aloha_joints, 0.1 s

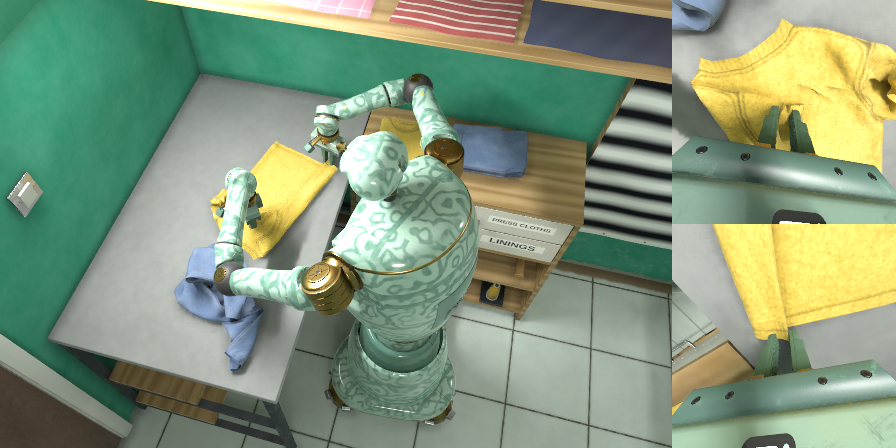R joints 94 48 -99 101 -125 91 -69, 505 -240 28, 1 1 -100, 99 12 1, 17. L joints 70 22 -63 88 106 -127 -13, 531 110 32, 0 0 -100, 91 -42 0, 16. Torso joints 259. Base. Camera -310 647 1501, 36 -40 -84, -77 -64 -2
[1.230, 0.384, -1.108, 1.542, 1.847, -2.213, -0.235, 0.15, 1.639, 0.833, -1.727, 1.768, -2.181, 1.590, -1.210, 0.15, 0.259, 0.000, 0.000, 0.000]

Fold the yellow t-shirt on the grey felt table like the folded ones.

[1.227, 0.380, -1.099, 1.532, 1.836, -2.203, -0.251, 0.22, 1.644, 0.816, -1.729, 1.746, -2.176, 1.600, -1.221, 0.20, 0.259, 0.000, 0.000, 0.000]
